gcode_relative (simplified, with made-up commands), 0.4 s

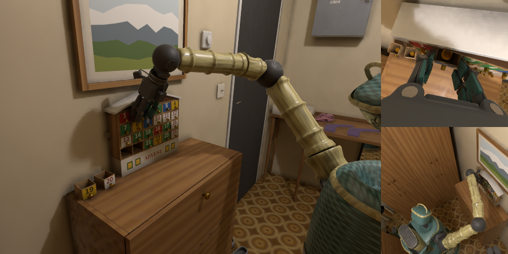R 797 -85 241, 48 -15 -86, -29 -96 1, 49. Camera 368 634 468, 30 -90 -32, -94 -33 3

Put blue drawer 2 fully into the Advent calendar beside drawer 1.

G91 G1 X-0.2 Y0.3 Z0.5 A0.1 B0.2 C0.0 S63.3
